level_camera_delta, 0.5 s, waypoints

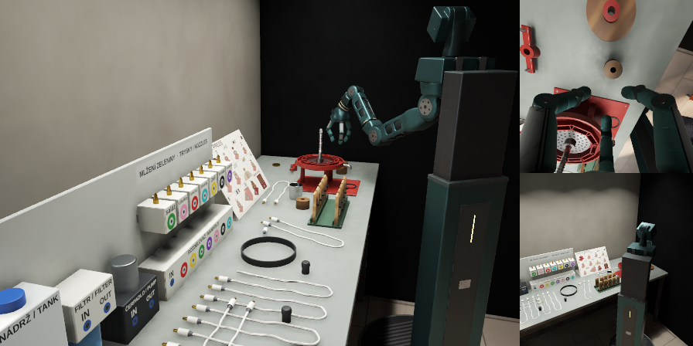R 391 457 2089, 0 100 0, 84 0 -54, 54, tips 0 -35 152, 30 17 153, -31 18 152. Base. Camera 637, 0 29 96, 100 1 0

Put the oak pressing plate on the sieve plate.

R500500500500500500499t500500500i500501500m500500500 B590498472
